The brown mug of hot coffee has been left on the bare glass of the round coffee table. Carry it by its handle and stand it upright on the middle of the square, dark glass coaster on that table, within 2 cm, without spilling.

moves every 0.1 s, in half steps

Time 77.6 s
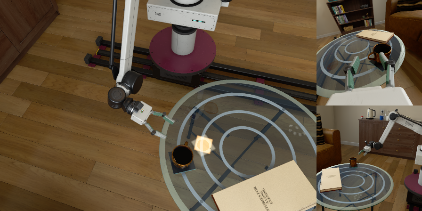C559 R503705345585528455453500412062e483595435

hold
hold
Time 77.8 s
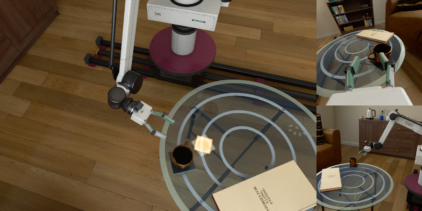C559 R503705345585528455453500412062e483595435

hold
hold
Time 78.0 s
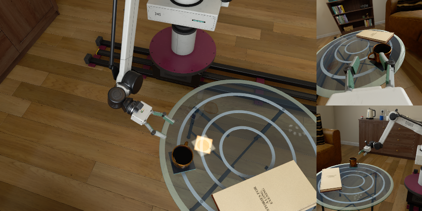C559 R503705345585528455453500412062e483595435

hold
hold
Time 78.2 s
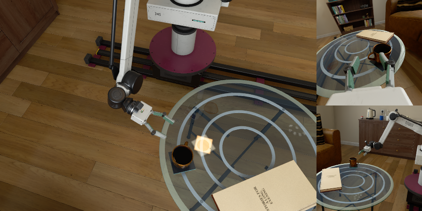C559 R503705345585528455453500412062e483595435

hold
hold
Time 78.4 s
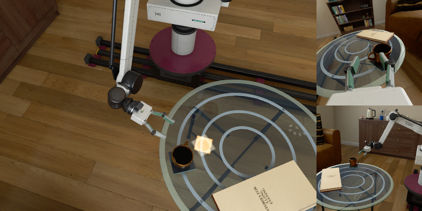C559 R503705345585528455453500412062e483595435

done
